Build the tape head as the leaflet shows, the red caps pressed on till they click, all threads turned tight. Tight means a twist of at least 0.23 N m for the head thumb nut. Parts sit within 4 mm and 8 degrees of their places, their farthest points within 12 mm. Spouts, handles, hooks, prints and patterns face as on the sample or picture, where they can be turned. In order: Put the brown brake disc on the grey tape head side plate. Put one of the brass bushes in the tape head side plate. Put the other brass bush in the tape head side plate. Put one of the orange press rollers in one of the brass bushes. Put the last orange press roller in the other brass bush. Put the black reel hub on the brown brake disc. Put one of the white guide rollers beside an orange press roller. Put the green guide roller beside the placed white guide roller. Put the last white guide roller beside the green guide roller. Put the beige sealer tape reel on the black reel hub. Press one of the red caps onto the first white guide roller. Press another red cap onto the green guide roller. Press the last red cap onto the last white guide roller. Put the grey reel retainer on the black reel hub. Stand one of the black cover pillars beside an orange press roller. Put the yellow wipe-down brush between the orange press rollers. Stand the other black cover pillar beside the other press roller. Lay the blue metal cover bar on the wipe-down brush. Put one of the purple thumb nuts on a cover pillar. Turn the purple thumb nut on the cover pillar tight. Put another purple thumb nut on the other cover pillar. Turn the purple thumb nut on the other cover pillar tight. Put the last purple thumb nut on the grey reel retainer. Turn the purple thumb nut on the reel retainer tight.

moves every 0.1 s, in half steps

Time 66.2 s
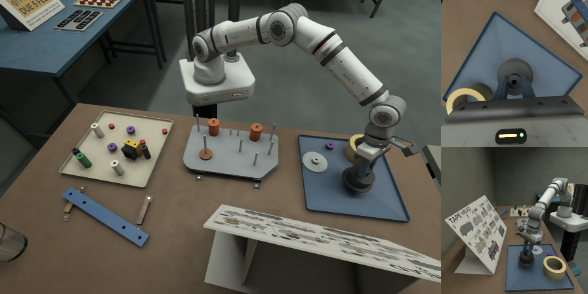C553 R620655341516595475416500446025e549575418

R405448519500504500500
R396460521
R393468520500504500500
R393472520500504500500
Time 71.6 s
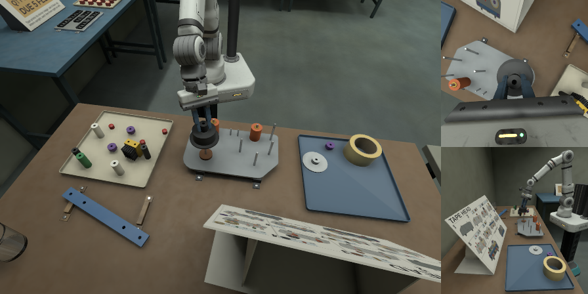C553 R488631365514593466408499460025e485525461

R500502502
R500496502
R500488502
R501484506504500501500
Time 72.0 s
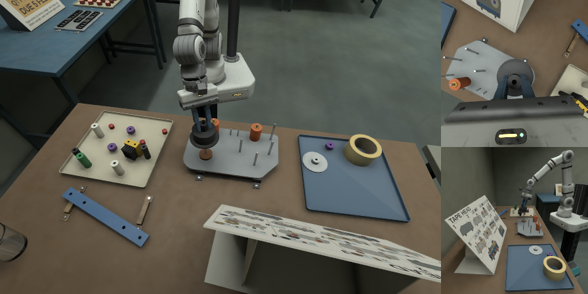C553 R488631365514593466408499460025e485525461

R502488509
R500494508504500501500
R500500510506500501500
R501502506
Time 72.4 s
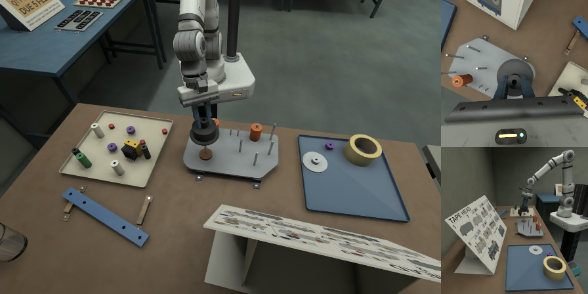C553 R488629367513594470408500460025e485524462

R501504502
hold
hold
hold
R498504500498500500500
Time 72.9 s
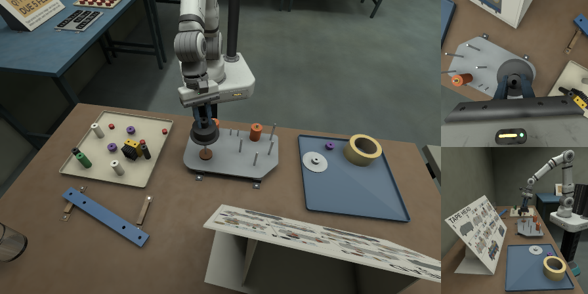C553 R488630367513595470408500460025e485524462

R499508498
R499508498498500500500
R500508500
R500510502
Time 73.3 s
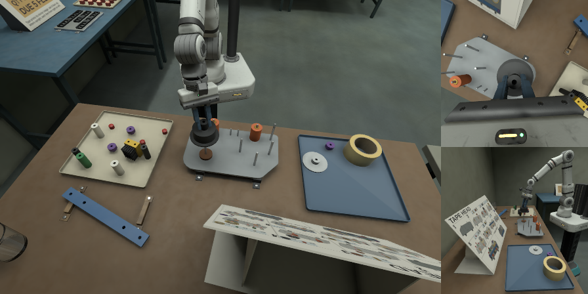C553 R488632367513594469408499460025e485525461

R500508502
R500504500
hold
R500500500
hold
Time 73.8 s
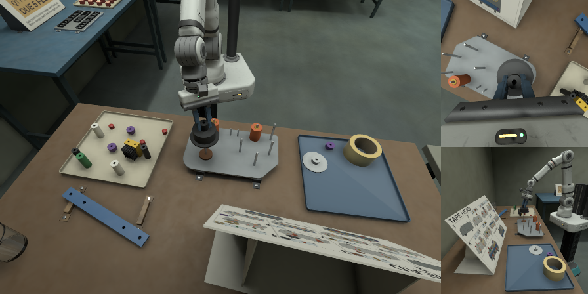C553 R488633367513594469408499460025e485525461

R500502500
R500514500
R500530500
R500544498
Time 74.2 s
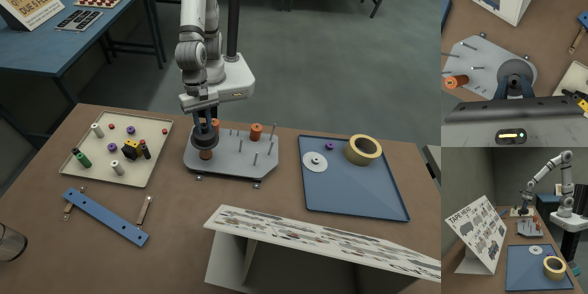C553 R488636367513594469408500460025e485525458

R500552500
R500554500
R500550500
R500544500
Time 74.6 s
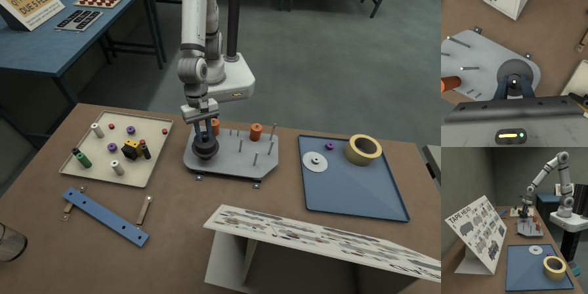C553 R488648367513594469408499460025e485527451

R500540500
R500536500
R500532500
R500526500
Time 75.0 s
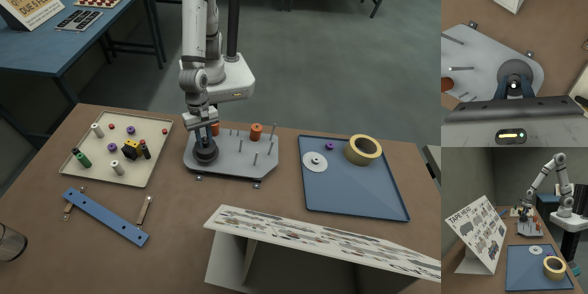C553 R488656367513594469408500460025e484529444

R500522500
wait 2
R500500500
hold
R500500500500500500511
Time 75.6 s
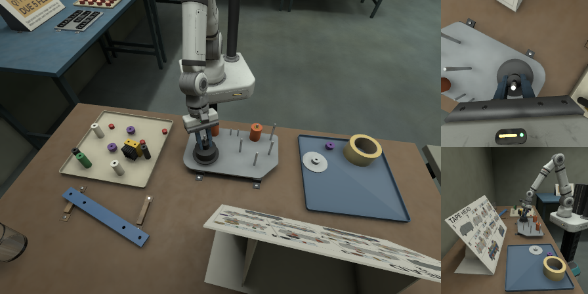C553 R488658367513594469408500460025e484530442

hold
hold
hold
hold
hold
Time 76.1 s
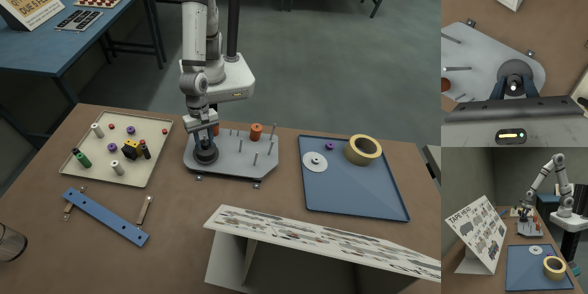C553 R488658367513594469408500460036e484530442

R500484500
R500466502
R493446513
R483438527502500500508
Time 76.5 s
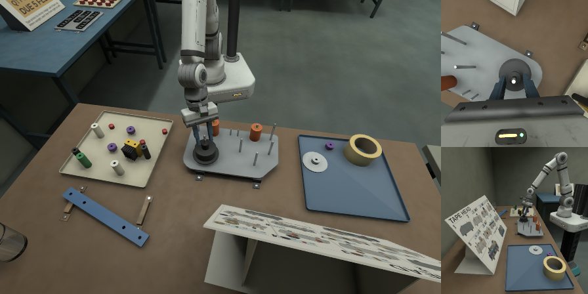C553 R487650368513594469408499460036e484528448

R462448549506500501500
R441468566509500504500
R423488566511500505500
R409500555511500505500
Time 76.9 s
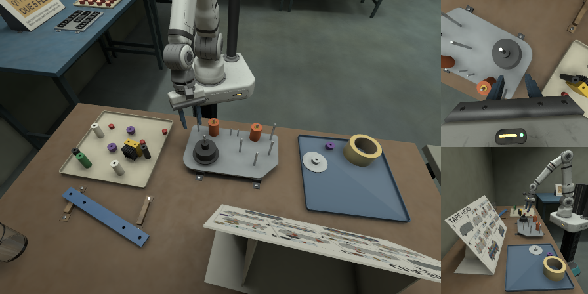C553 R476644380511596474408500460044e483525461

R399508530511500505500
R395512508511500505500
R394512487511500505500
R396512471511500507500
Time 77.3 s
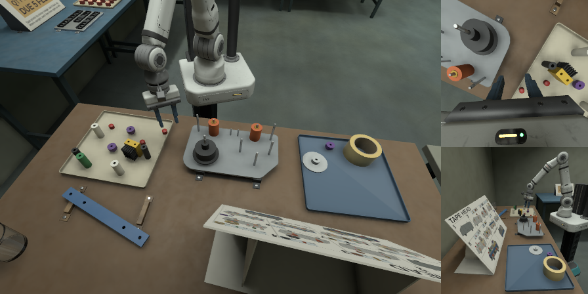C553 R452646382508598483408500460044e477526456

R401512458509500506500
R405512451509500506500
R408512444509502504500
R414512439509502504500
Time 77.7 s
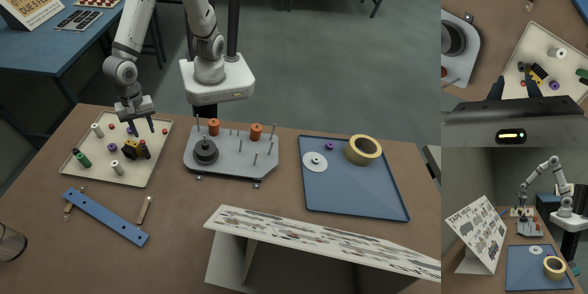C553 R434648373505599489408500460044e466532443

R417512435509500506500
R421514434509500506500
R427518436509500504500
R434524439509500504500
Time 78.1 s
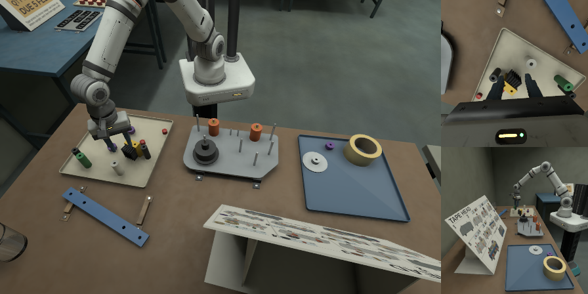C553 R416651358502600497408501460044e456543429

R448528451507500504500
R463530465503500503500
R480528481
R492522492500500502500
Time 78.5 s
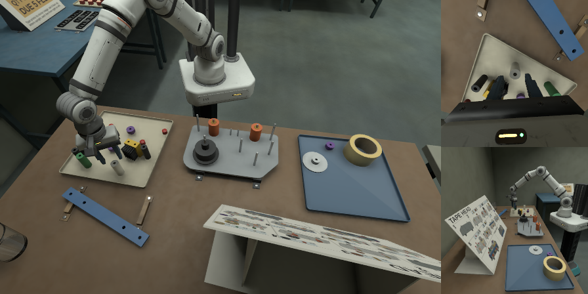C553 R409657351501600500408500460044e450552420

R498512500
hold
hold
hold
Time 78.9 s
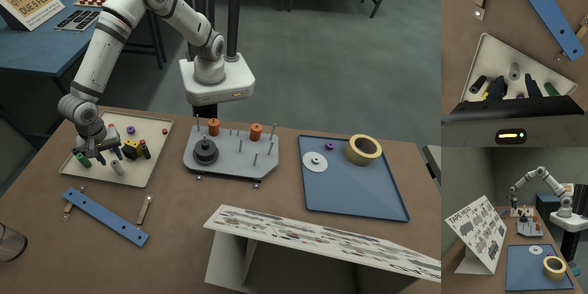C553 R409658351500600500408500460044e449553419

R500512500
R500524500
R500534500
R500536500
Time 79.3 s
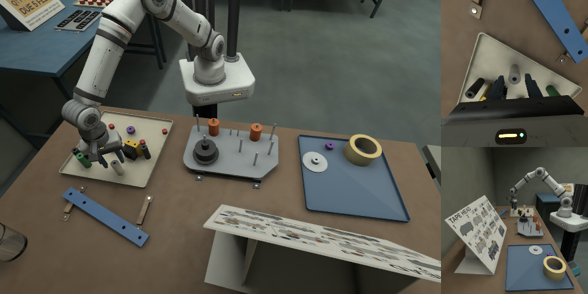C553 R409663351500600500408500460044e448554418

R500530500
R500520500
R500510500
hold
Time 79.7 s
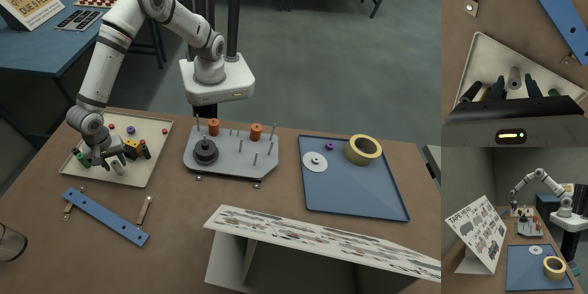C553 R409668351500600500408500460044e447556416

hold
R500500500500502500460
R500500500500502500460
R500500500500500500460
R500498502500500500465
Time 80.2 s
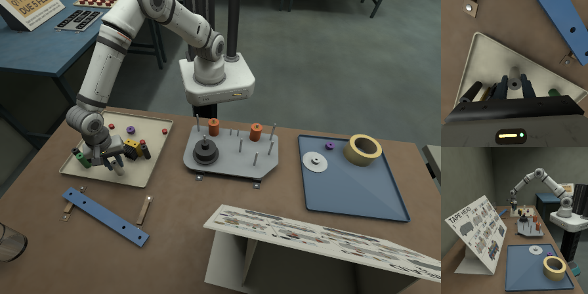C553 R409668351500600500408500461026e447556416

hold
hold
R500500500
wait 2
R504484501
R510468502
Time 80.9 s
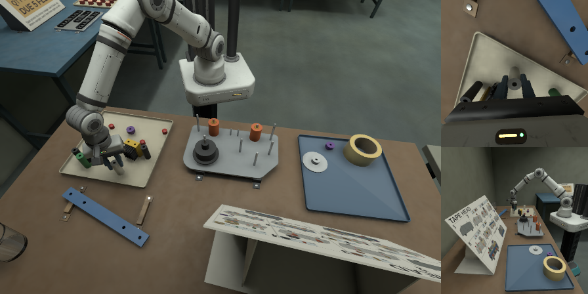C553 R409667351500600500408500461025e448556417

R530450505
R549442510
R571438513
R585444516
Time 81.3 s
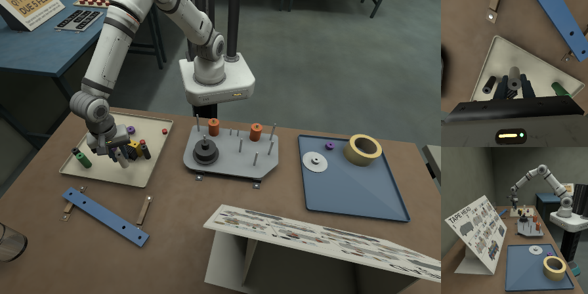C553 R418655353500600499408500461025e455547422

R594450518
R598456519
R598458519
R598460519
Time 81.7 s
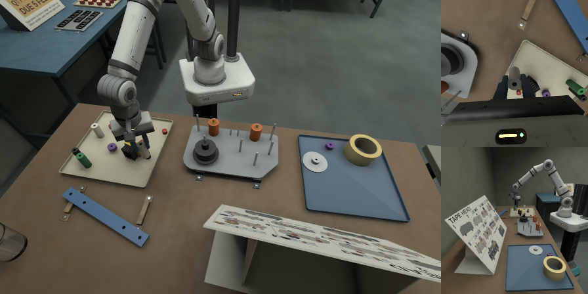C553 R439645357499600499408499461025e467538430

R600460519
R600460519
R598460519
R598460519
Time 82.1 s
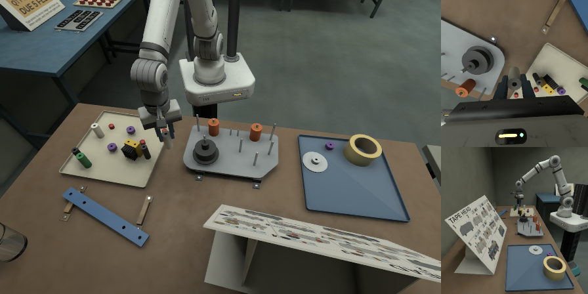C553 R460637361499600499408499461025e477532439

R598460519
R598460519
R598460519
R598460519
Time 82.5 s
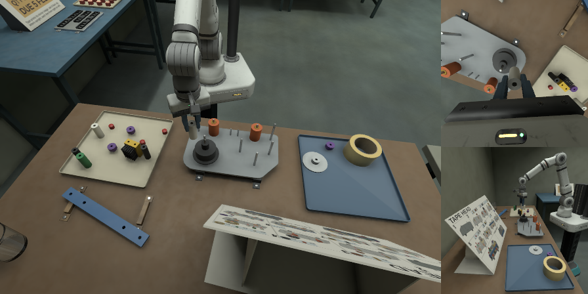C553 R478630364499600500408499461025e485528447

R601460518
R600460519
R600462519
R598468519
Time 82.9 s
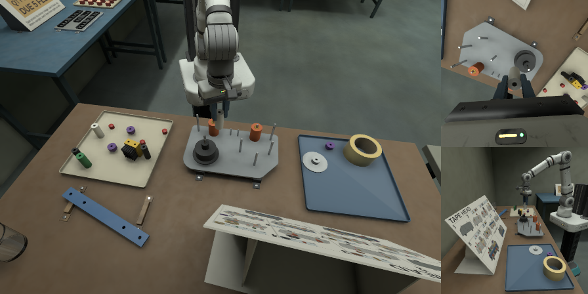C553 R502620369499600499408499461025e490526453

R598488519
R590512517
R557548509
R522576503
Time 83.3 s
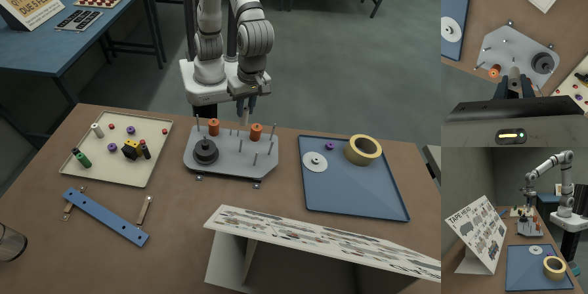C553 R520623372499600499408499461025e495527453

R500580500
R498566500
R500544500
R500528500
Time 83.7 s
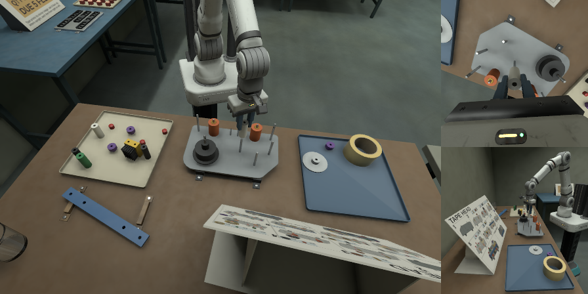C553 R520637372500600500408500461025e497529447

R498512501
R498504501
hold
hold
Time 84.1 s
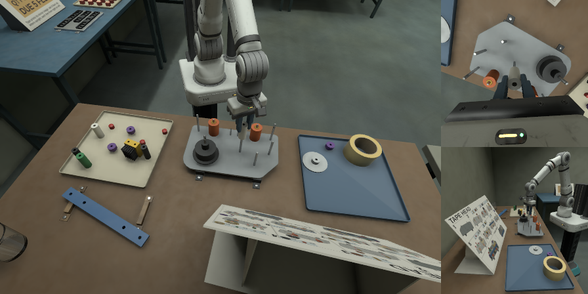C553 R520639372500600499408500461025e497529446

R500506500
R500512500
R500514500
R500514500498500500500
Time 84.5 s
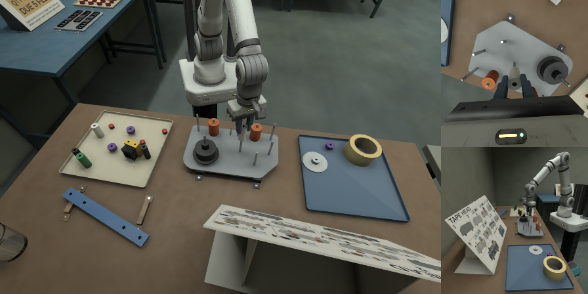C553 R520641372500600500408500461025e497530445

R500518502
R500526502
R500538500
R500548500
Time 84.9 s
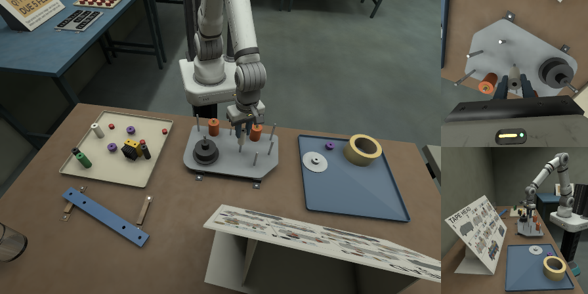C553 R520648372500600499408500461025e498531442

R500550500
R500546500
R500540500
R500534500
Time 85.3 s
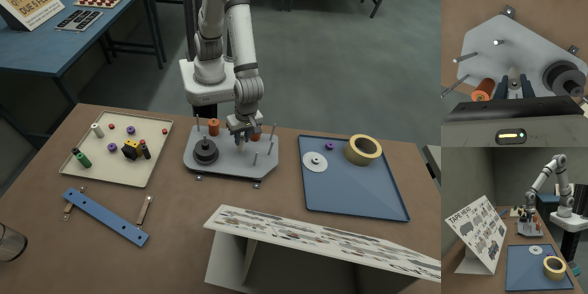C553 R520657372500600499408500461025e500534436

R500526500
R500520500
hold
hold
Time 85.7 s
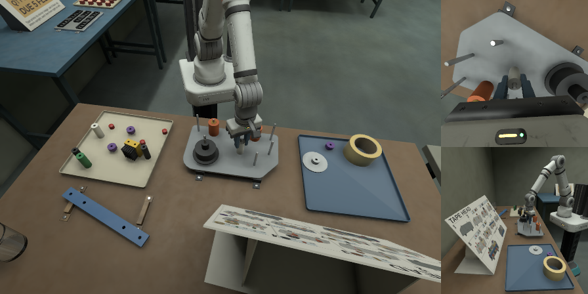C553 R520661372500600499408500461025e501535433

R500500500
hold
R500500500500500500510
hold
hold
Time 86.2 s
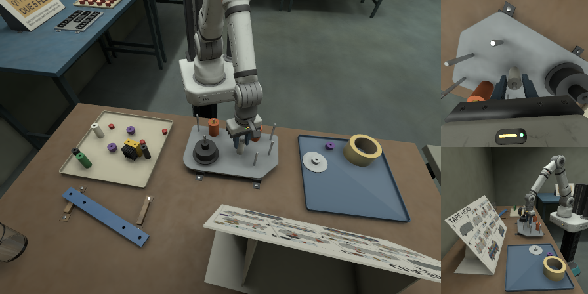C553 R520661372500600499408500461035e501535433

hold
hold
hold
R500484502
R498464501
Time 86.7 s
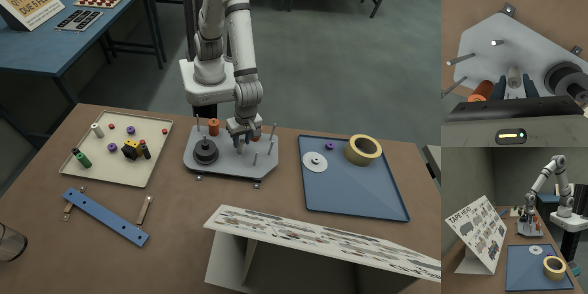C553 R520659372500600499408500461035e501535434

R492440506
R481428512500500500508
R448436521
R417458528
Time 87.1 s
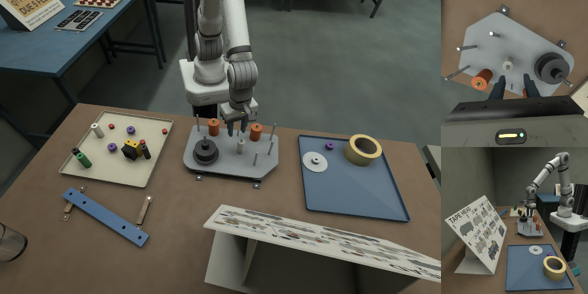C553 R512646375500600498408500461042e496530444

R398480523
R392492516
R389502507
R388506503
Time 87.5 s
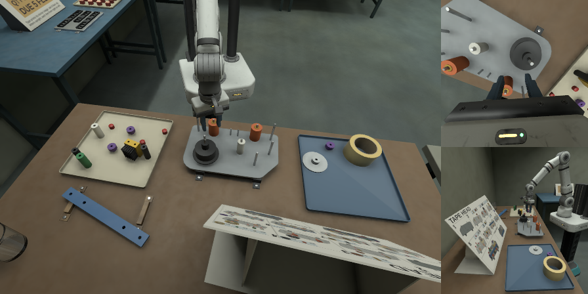C553 R490644378501600499408500461043e488527451

R388506496
R389506492
R388506488501500502500
R388508486
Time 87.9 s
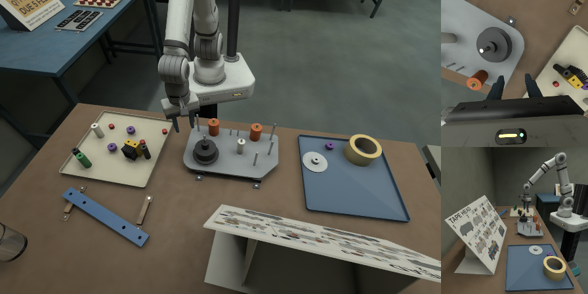C553 R466645377501600499408500461043e481528448

R389508484
R389508484
R389506482
R390506478
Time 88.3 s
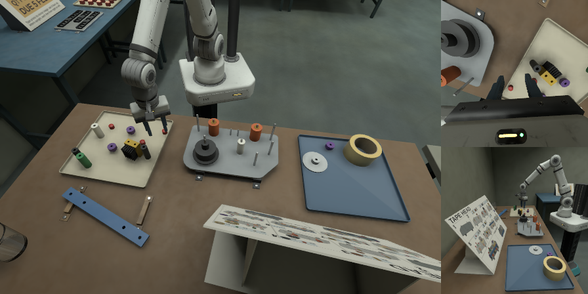C553 R443647374501600499408500461043e472531442

R390506478
R390508478
R391506476
R392506477
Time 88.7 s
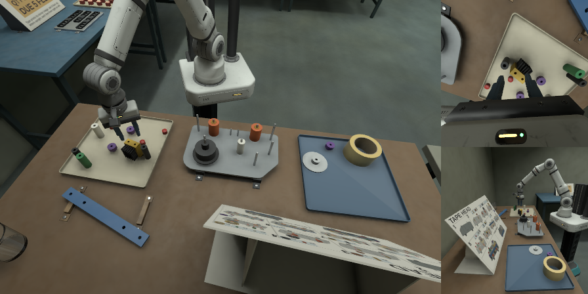C553 R420648369500600500408500461043e461537436

R393506475
R393506475
R391508474
R393510475
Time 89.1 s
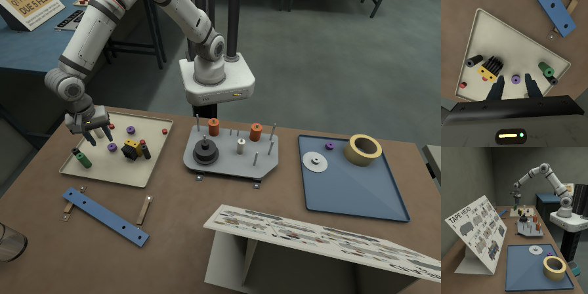C553 R400649364500600500408500461043e448546429

R399514476500498502500
R407518476
R425526480
R444530485
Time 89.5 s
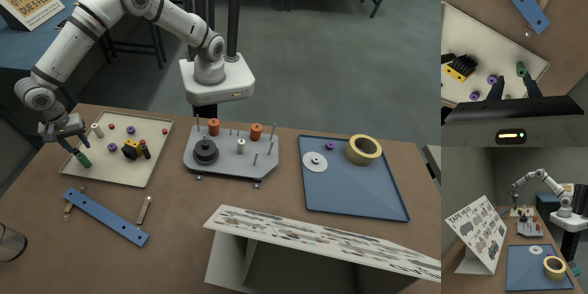C553 R379654359500600500408500460043e436558423

R469528491
R486522497
R496512501
hold
